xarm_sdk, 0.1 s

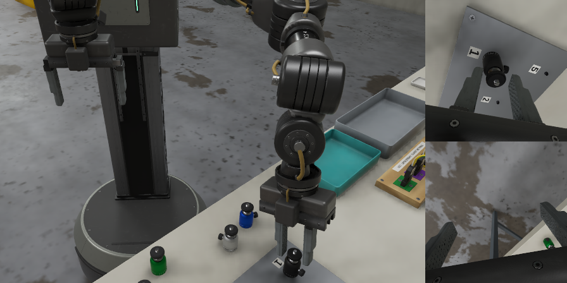R 457 12 218, 0 0 -100, 0 100 0, 110. L 719 375 62, 25 5 -97, 61 77 20, 35. Camera 1117 202 576, -81 6 -58, 6 100 2
right.set_servo_cartesian([456.8, 12.3, 218.0, -180.0, 0.0, 180.0])
right.set_gripper_position(850)
left.set_servo_cartesian([718.9, 374.9, 62.0, 168.5, 9.6, 139.4])
left.set_gripper_position(274)

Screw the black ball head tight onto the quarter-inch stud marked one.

right.set_servo_cartesian([456.9, 12.2, 218.1, -180.0, 0.0, 180.0])
left.set_servo_cartesian([719.1, 374.1, 59.7, 175.0, 13.7, 169.7])
